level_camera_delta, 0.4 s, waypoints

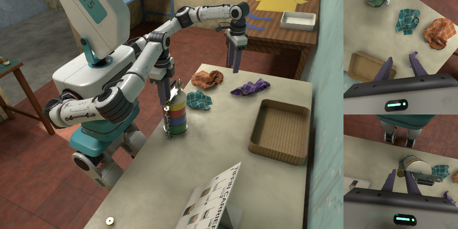R -66 615 789, 0 100 0, 38 0 92, 34. L 256 608 1007, 0 100 0, -16 0 99, 60. Base. Camera 855, -4 66 75, 100 6 0

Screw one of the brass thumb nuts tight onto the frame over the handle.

R500499500500408501500 L500501500 B500500500
